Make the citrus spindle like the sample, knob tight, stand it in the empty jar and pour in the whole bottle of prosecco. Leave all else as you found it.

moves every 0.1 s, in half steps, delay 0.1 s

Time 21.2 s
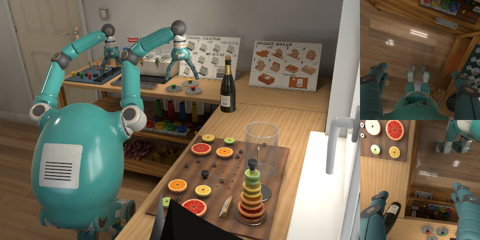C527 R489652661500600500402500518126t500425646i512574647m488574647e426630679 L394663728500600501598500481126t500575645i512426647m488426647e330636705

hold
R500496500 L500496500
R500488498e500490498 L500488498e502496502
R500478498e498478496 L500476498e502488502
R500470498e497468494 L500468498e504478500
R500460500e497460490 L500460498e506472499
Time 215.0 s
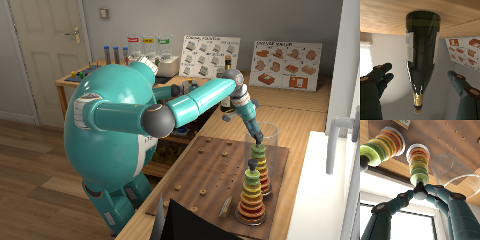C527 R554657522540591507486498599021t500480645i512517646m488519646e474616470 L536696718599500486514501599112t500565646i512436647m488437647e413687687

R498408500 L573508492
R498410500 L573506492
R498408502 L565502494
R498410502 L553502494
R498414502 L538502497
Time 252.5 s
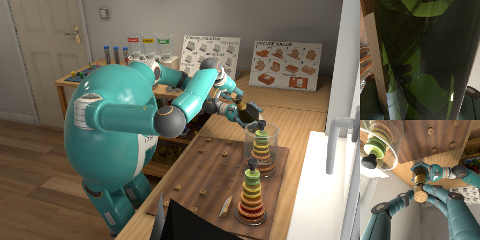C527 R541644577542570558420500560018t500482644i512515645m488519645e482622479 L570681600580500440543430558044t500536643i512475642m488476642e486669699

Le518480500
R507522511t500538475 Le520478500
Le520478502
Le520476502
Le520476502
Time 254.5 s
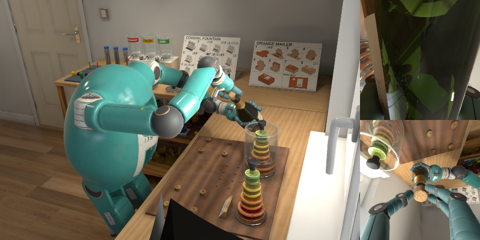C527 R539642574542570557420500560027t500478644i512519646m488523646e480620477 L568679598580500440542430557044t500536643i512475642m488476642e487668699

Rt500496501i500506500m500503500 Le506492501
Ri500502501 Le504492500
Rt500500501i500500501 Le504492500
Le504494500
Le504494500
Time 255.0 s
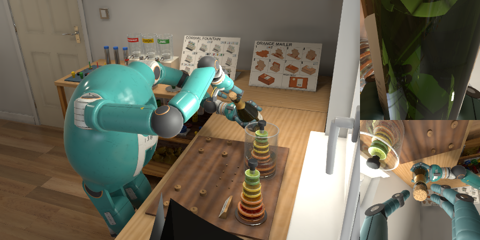C527 R539642574542570557420500560042t500470645i512530647m488529646e480620477 L569679598580500440542429557044t500536643i512475642m488476642e487668699

R498496498 Le504492502
R493488491 L500496502e504492502
R485482483 L499500506e500492504
R476472472 L499500516e491488509
R465464461 L497502536e476484518
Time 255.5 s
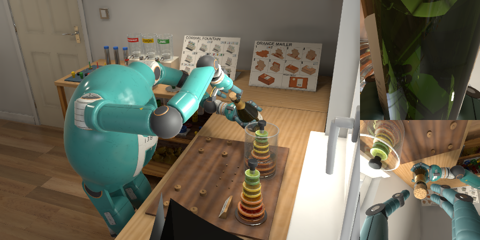C527 R537640573542570557420500560042t500470646i512529647m488529646e479620475 L569679598580500440542430557044t500536643i512475642m488476642e487668699

R458464454 L495508558498500502500e458488526
R454464450e458480454 L495508580494496503500e435496531
R454470452 L494506594488492505500e418510525
R461476463 L493502602481488506500e404528514
R472488472 L493504606479484508500e398542501
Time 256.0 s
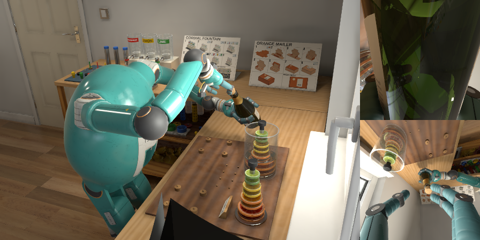C527 R526631561543570557420500560042t500470646i512529647m488529646e469615464 L568681615582498442542433562044t500536643i512475642m488476642e472668705

R483492483 L495500608477482510500e401546489
R491496491 L493494608473480510500e406550476
L491498608473480512500e413556462
L491502608473480512500e424558453
L488506617469478511500e430556446
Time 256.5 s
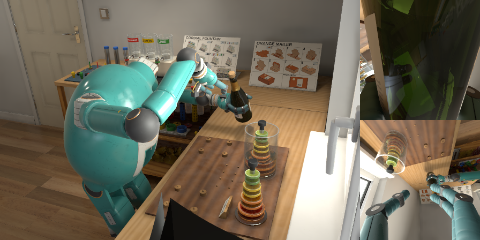C527 R522629556542570557420500560042t500470646i512529647m488529646e464614461 L566682643590495456536453580044t500536643i512475642m488476642e446683701

L486522643462472517500e429552444
L486526645464472517500e443530461
L488514617471478512500e471506485
L493516604475482510500e484496499
L493516604477484510500e490494503
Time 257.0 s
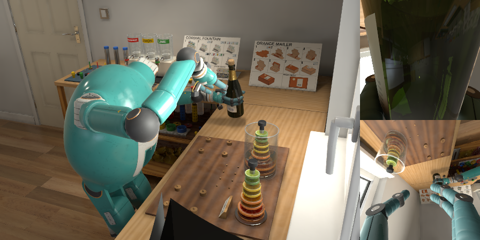C527 R522629556542570557420500560042t500470646i512529647m488529646e464614461 L564686674597495475523481595044t500536643i512475642m488476642e432693689

L491516606479486508500e496494506
L491518606483488507500e503496506
L493516602e512504499
L494516590e522504500
L494516572e522502504
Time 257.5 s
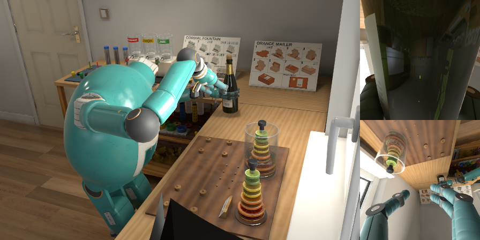C527 R522629556542570557420500560042t500470646i512529647m488529646e464614461 L562692703599497486514498599044t500536643i512475642m488476642e433695687

L496510552500498502500t500454481i500529491m500528491e515498507
L497506530e507496507
L501498512e503494506
L500498502e499494506
Le497496506
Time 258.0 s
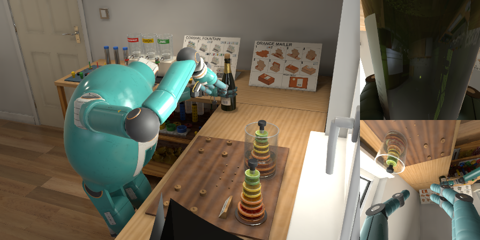C527 R522629556542570557420500560042t500470646i512529647m488529646e464614461 L562695715599497487513499599044t500536643i512475642m488476642e438696687

R500500500
L500496500500500502500
L500496500
hold
hold
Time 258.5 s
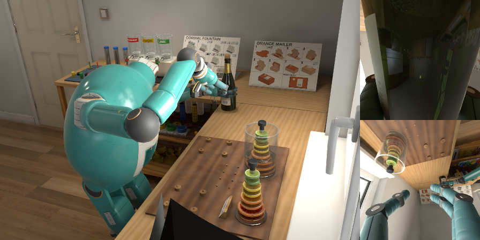C527 R522629556542570557420500560042t500470646i512529647m488529646e464614461 L562695715599498487513499599044t500536643i512476642m488476642e437696687

hold
hold
hold
hold
hold
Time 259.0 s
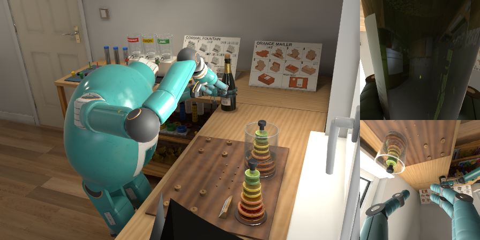C527 R522629556542570557420500560042t500470646i512529647m488529646e464614461 L562695715599498487513499599044t500536643i512476642m488476642e437696687

hold
hold
hold
hold
hold
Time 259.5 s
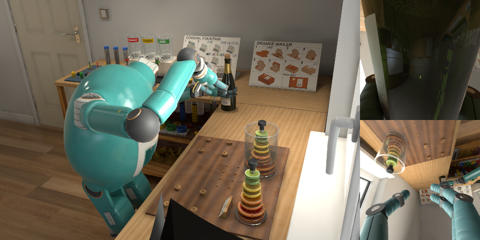C527 R522629556542570557420500560042t500470646i512529647m488529646e465614461 L562695715599498487513499599044t500536643i512476642m488476642e437696687

hold
hold
hold
hold
hold
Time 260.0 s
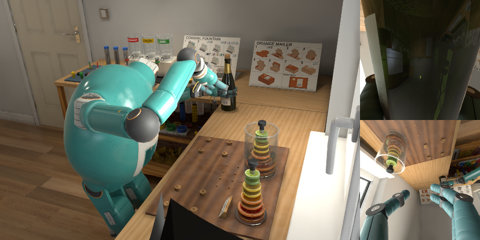C527 R522629556542570557420500560042t500470646i512529647m488529646e464614461 L562695715599498487513499599044t500536643i512475642m488476642e437696687

hold
hold
hold
hold
hold
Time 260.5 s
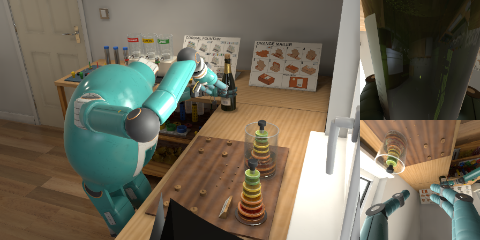C527 R522629556542570557420500560042t500470646i512529647m488529646e464614461 L562695715599498487513499599044t500536643i512475642m488476642e437696687

hold
hold
hold
hold
hold
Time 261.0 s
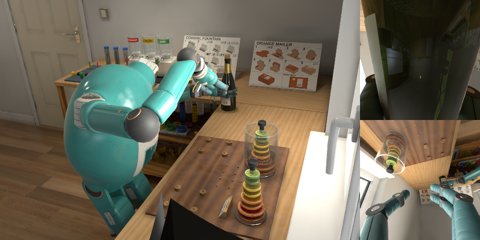C527 R522629556542570557420500560042t500470646i512529647m488529646e464614461 L562695715599498487513499599044t500536643i512476642m488476642e437696687

hold
hold
hold
hold
hold
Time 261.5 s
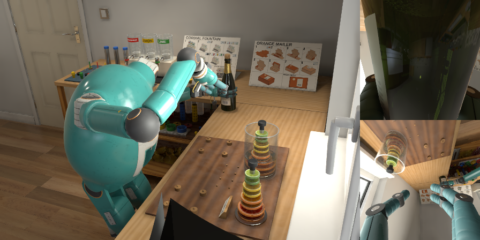C527 R522629556542570557420500560042t500470646i512529647m488529646e464614461 L562695715599498487513499599044t500536643i512475642m488476642e437696687

hold
hold
hold
hold
L498500500
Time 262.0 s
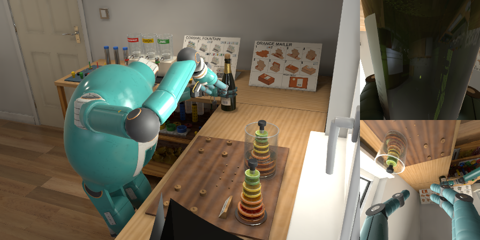C527 R522629556542570557420500560042t500470646i512529647m488529646e464614461 L562695715599498487513499599044t500536643i512475642m488476642e437696687

L498506500
L500508500
L500508500
L500506500500500502500
L498510500500500500500t500460485i500525493m500524493
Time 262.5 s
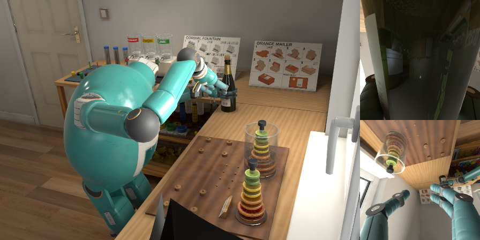C527 R522629556542570557420500560042t500470646i512529647m488529646e464614461 L562697715599498487513499599044t500536643i512475642m488476642e438697686

L498498500t500482496i500511498m500510498
Lt500501500i500499500m500499500
Lt500501500i500498500m500498500
Lt500501500i500497500m500497500
Lt500501500i500497500m500497500
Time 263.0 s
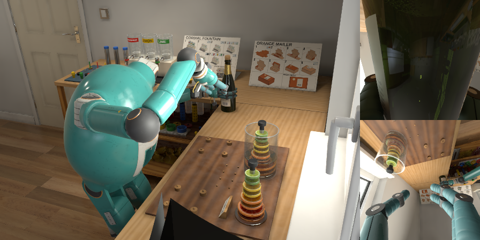C527 R522629556542570557420500560042t500470646i512529647m488529646e465614461 L562697715599498487513499599051t500541643i512473643m488474643e438697686

Lt500508501i500485502m500484502
L494498499t500518501i500471503m500471503
L480498500t500528500i500463502m500464502
L457496504i500476501m500476501
L435494508t500508500i500490500m500490500
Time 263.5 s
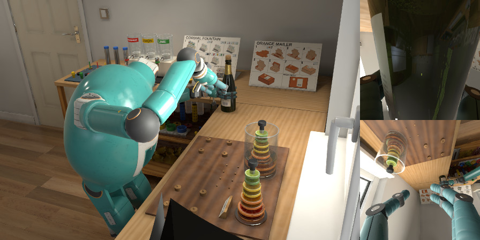C527 R522629556542570557420500560042t500470646i512529647m488529646e464614461 L560696715599498487513499599093t500558645i512448646m488448646e436697686

L417490511t500497501
L405488512t500494501
L405488510
L413488509
L433490508
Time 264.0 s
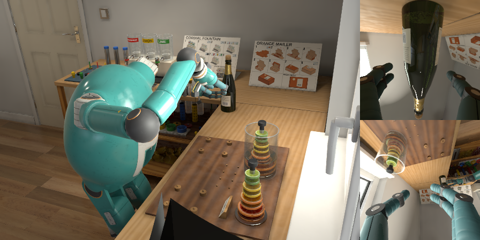C527 R522629556542570557420500560042t500470646i512529647m488529646e465614461 L538694718599498487513499599109t500564645i512437646m488438646e418693682

L457494506
L478498502
hold
hold
hold
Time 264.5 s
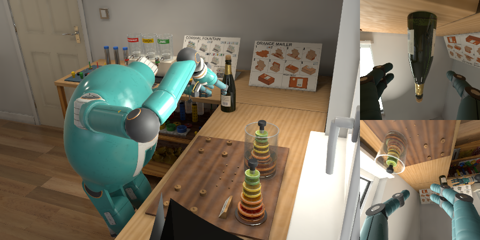C527 R522629556542570557420500560042t500470646i512529647m488529646e465614461 L527693719599498487513499599109t500563645i512437646m488438646e411692679

hold
hold
L502502500
hold
hold
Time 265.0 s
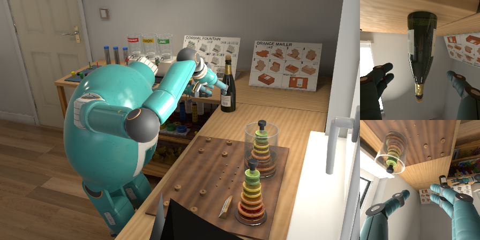C527 R522629556542570557420500560042t500470646i512529647m488529646e464614461 L527693719599498487513499599109t500563645i512437646m488438646e411692679

hold
hold
hold
hold
hold
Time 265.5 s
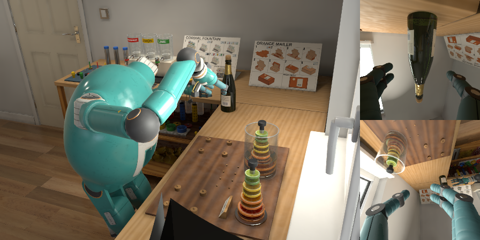C527 R522629556542570557420500560042t500470646i512529647m488529646e464614461 L527693719599498487513499599109t500563645i512437646m488438646e411692679

hold
hold
hold
hold
hold
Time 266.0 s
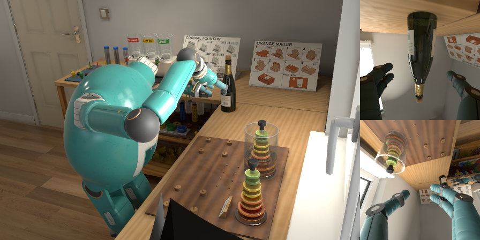C527 R522629556542570557420500560042t500470646i512529647m488529646e464614461 L527693719599498487513499599109t500563645i512437646m488438646e411692679

hold
hold
hold
hold
hold
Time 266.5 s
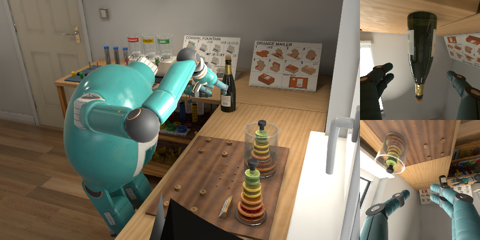C527 R522629556542570557420500560042t500470646i512529647m488529646e464614461 L527693719599498487513499599109t500563645i512437646m488438646e411692679

done
